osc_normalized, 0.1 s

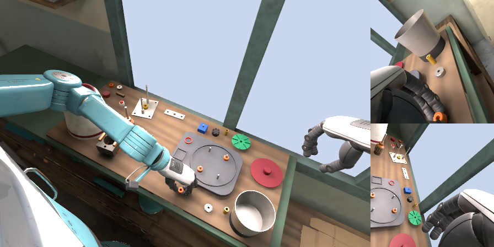R 525 -320 295, 0 0 -100, 55 84 0, 23, tips 15 28 124, 24 65 125, 6 66 125. L 392 -88 31, 3 -4 -100, -53 85 -5, 10, tips 15 -33 124, 24 -58 126, 6 -58 125. Base. Camera 165 -236 657, 53 37 -76, 63 -78 7

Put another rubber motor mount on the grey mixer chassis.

[0.000, 0.000, 0.000, 0.000, 0.000, 0.000, 0.53, 0.000, 0.000, 0.000, 0.000, 0.000, 0.000, 0.000, 0.000, 0.000, 0.045, 0.001, 0.077, 0.000, 0.000, 0.000, 1.00, 0.000, 0.000, 0.000, 0.000, 0.000, 0.000, 0.000, 0.000, 0.000, 0.000, 0.000, 0.000]
